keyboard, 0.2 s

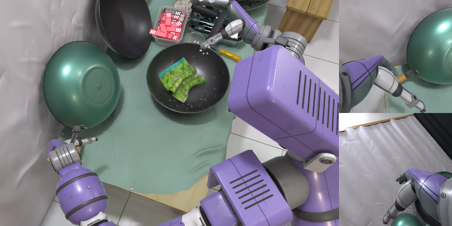R 76 648 564, -98 12 -13, -16 -33 93, 96, tips 15 -12 123, 21 106 124, 4 106 125, -13 107 122. L -312 1062 399, 31 88 35, 94 -24 -23, 83, tips 49 25 114, 21 -73 126, 4 -73 125, -12 -73 121. Camera 1561, 0 90 44, 100 0 0

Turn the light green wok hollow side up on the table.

L> a25 f20 w11 x1
